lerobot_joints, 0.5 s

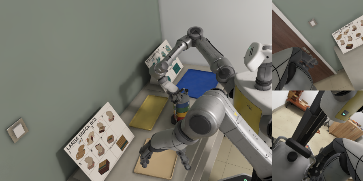R joints 57 106 -60 127 139 -79 -98, 355 -405 999, 1 0 -100, -59 81 0, 21, tips 15 32 134, 27 68 136, 7 70 135, -11 47 60. L joints 95 76 -38 90 102 -99 14, 604 349 1392, 0 0 -100, -87 50 0, 104, tips 9 10 133, 25 -112 135, 7 -113 135, -11 -113 131. Torso joints 703. Base. Camera 702 828 1995, -8 -82 -56, -97 20 -15
{"right_j1.pos": 56.6, "right_j2.pos": 106.5, "right_j3.pos": -59.7, "right_j4.pos": 127.3, "right_j5.pos": 139.2, "right_j6.pos": -79.4, "right_j7.pos": -97.9, "right_grip.pos": 20, "right_thumb_x.pos": 15.5, "right_thumb_y.pos": 31.7, "right_thumb_z.pos": 133.9, "right_index_x.pos": 26.9, "right_index_y.pos": 68.3, "right_index_z.pos": 135.5, "right_middle_x.pos": 7.4, "right_middle_y.pos": 70.0, "right_middle_z.pos": 135.3, "right_ring_x.pos": -10.8, "right_ring_y.pos": 46.7, "right_ring_z.pos": 60.3, "left_j1.pos": 94.5, "left_j2.pos": 76.4, "left_j3.pos": -37.7, "left_j4.pos": 90.1, "left_j5.pos": 102.2, "left_j6.pos": -98.6, "left_j7.pos": 14.4, "left_grip.pos": 100, "left_thumb_x.pos": 8.8, "left_thumb_y.pos": 9.9, "left_thumb_z.pos": 133.1, "left_index_x.pos": 24.9, "left_index_y.pos": -112.4, "left_index_z.pos": 134.9, "left_middle_x.pos": 6.5, "left_middle_y.pos": -112.6, "left_middle_z.pos": 135.3, "left_ring_x.pos": -11.3, "left_ring_y.pos": -113.2, "left_ring_z.pos": 131.3, "t1.pos": 703.1, "forward.pos": 0.0, "left.pos": 0.0, "turn_left.pos": 0.0}

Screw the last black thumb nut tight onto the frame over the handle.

{"right_j1.pos": 58.0, "right_j2.pos": 99.6, "right_j3.pos": -57.5, "right_j4.pos": 127.8, "right_j5.pos": 134.6, "right_j6.pos": -92.9, "right_j7.pos": -109.1, "right_grip.pos": 28, "right_thumb_x.pos": 15.2, "right_thumb_y.pos": 28.2, "right_thumb_z.pos": 134.1, "right_index_x.pos": 26.4, "right_index_y.pos": 73.5, "right_index_z.pos": 135.5, "right_middle_x.pos": 7.4, "right_middle_y.pos": 73.7, "right_middle_z.pos": 135.3, "right_ring_x.pos": -10.8, "right_ring_y.pos": 44.1, "right_ring_z.pos": 69.9, "left_j1.pos": 94.5, "left_j2.pos": 76.5, "left_j3.pos": -37.6, "left_j4.pos": 90.2, "left_j5.pos": 102.3, "left_j6.pos": -98.6, "left_j7.pos": 14.5, "left_grip.pos": 100, "left_thumb_x.pos": 8.8, "left_thumb_y.pos": 9.9, "left_thumb_z.pos": 133.1, "left_index_x.pos": 24.9, "left_index_y.pos": -112.4, "left_index_z.pos": 134.9, "left_middle_x.pos": 6.5, "left_middle_y.pos": -112.6, "left_middle_z.pos": 135.3, "left_ring_x.pos": -11.3, "left_ring_y.pos": -113.2, "left_ring_z.pos": 131.3, "t1.pos": 703.1, "forward.pos": -0.1, "left.pos": 0.1, "turn_left.pos": 0.0}
